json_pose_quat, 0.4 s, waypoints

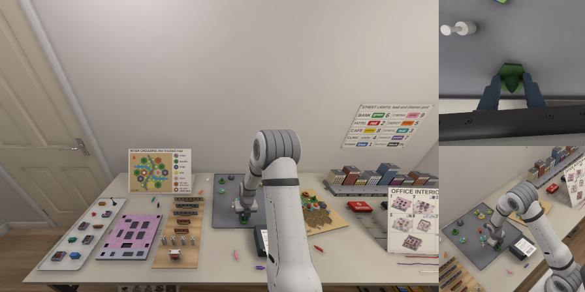R 513 17 30, 0 0 -100, 10 -99 0, 32. Base. Camera 14 150 770, 87 0 -50, 0 -100 0
{"arm": {"position": [0.513, 0.017, 0.030], "rotation": [0.001, -0.999, -0.051, -0.001], "gripper": 0.032}, "base": [0.000, 0.000, 0.000]}

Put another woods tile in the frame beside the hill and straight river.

{"arm": {"position": [0.512, 0.018, 0.030], "gripper": 0.000}}
